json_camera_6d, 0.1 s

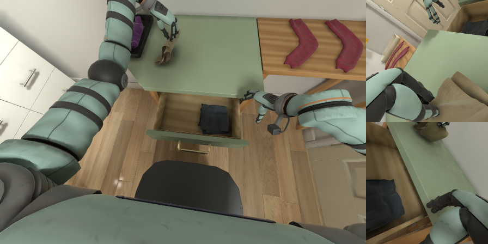R 250 -47 449, 4 33 94, -36 -88 32, 81, tips 13 -10 104, 18 88 105, 3 88 105. L -51 -338 489, 7 22 97, -98 -18 11, 1, tips 11 -31 105, 17 -44 106, 3 -44 106. Base. Camera 1202, -4 -33 -94
{"right": {"position": [0.250, -0.047, 0.449], "rotation": [-0.934, 0.348, -0.083, -0.356, -0.876, 0.325], "gripper": 0.081, "thumb": [0.013, -0.010, 0.104], "index": [0.018, 0.088, 0.105], "middle": [0.003, 0.088, 0.105]}, "left": {"position": [-0.051, -0.338, 0.489], "rotation": [-0.201, 0.959, -0.198, -0.977, -0.183, 0.107], "gripper": 0.001, "thumb": [0.011, -0.031, 0.105], "index": [0.017, -0.044, 0.106], "middle": [0.003, -0.044, 0.106]}, "base": [0.000, 0.000, 0.000]}

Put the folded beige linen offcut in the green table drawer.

{"right": {"position": [0.250, -0.047, 0.449], "rotation": [-0.934, 0.348, -0.083, -0.356, -0.876, 0.325], "gripper": 0.081, "thumb": [0.013, -0.010, 0.104], "index": [0.018, 0.088, 0.104], "middle": [0.003, 0.088, 0.105]}, "left": {"position": [-0.053, -0.337, 0.476], "rotation": [-0.194, 0.959, -0.209, -0.979, -0.175, 0.106], "gripper": 0.000, "thumb": [0.014, -0.047, 0.100], "index": [0.017, -0.035, 0.102], "middle": [0.004, -0.038, 0.103]}, "base": [0.000, 0.000, 0.000]}
